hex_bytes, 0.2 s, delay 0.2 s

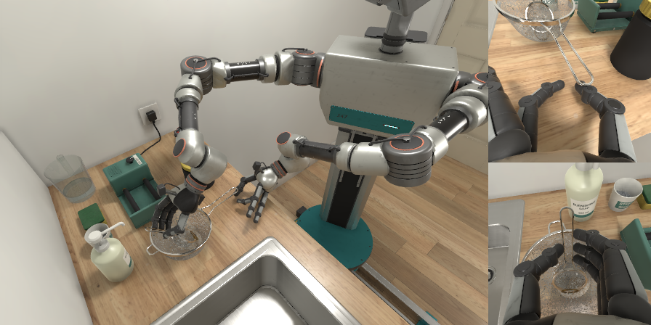R -257 658 437, -60 66 -45, -58 2 81, 12, tips 0 -17 145, 23 14 146, 0 13 146, -23 11 146. L -53 728 607, -83 47 -29, -33 0 94, 15, tips 0 17 145, 23 -102 129, 0 -15 147, -23 -103 129. Base. Camera 769, -3 68 73, 100 5 0

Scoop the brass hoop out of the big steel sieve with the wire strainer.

7E97FE7D97DF801806FFF800800800800800800800800800800800800800800800800800800E33800800800800800800800800800800800800800800800
